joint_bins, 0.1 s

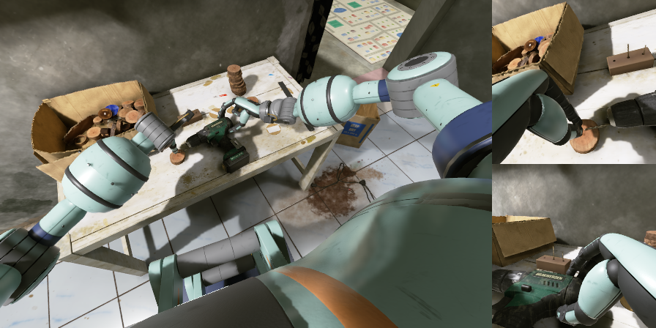R joints 69 39 -115 72 -123 -22 -121, 620 -129 37, 10 69 -72, 89 27 38, 42, tips 16 14 124, 24 72 126, 6 70 125, -10 43 55. L joints 40 20 -60 97 11 -91 92, 554 60 48, 3 -20 -98, -85 -52 8, 0, tips 14 -40 124, 18 -51 126, 6 -44 68, -10 -42 60. Torso joints 186. Camera 111 -22 597, 49 -17 -85, -33 -95 0

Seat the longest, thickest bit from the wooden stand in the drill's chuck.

128 128 128 128 128 128 128 72 128 128 128 128 128 128 128 128 128 128 128 128 138 116 120 111 127 114 116 0 128 128 128 128 128 128 128 128 128 128 128 128 128
